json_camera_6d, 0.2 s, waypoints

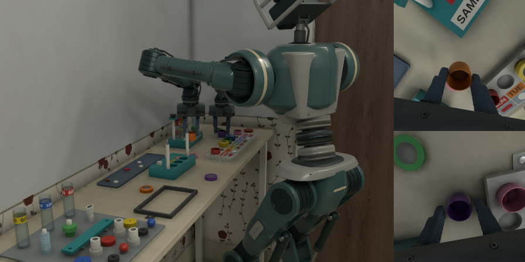R 115 0 2053, 1 97 26, 93 9 -37, 47. L -23 8 1804, 1 97 26, 100 -3 6, 37. Base. Camera 557, -1 -97 -26
{"right": {"position": [0.115, 0.000, 2.053], "rotation": [0.378, -0.243, 0.893, 0.926, 0.087, -0.368], "gripper": 0.047}, "left": {"position": [-0.023, 0.008, 1.804], "rotation": [-0.067, -0.261, 0.963, 0.998, -0.026, 0.062], "gripper": 0.037}, "base": [0.000, 0.000, 0.000]}

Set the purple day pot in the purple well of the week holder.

{"right": {"position": [0.116, 0.001, 2.054], "rotation": [0.379, -0.241, 0.894, 0.925, 0.084, -0.370], "gripper": 0.035}, "left": {"position": [0.041, 0.010, 1.798], "rotation": [0.228, -0.258, 0.939, 0.974, 0.050, -0.223], "gripper": 0.033}, "base": [0.000, 0.000, 0.000]}
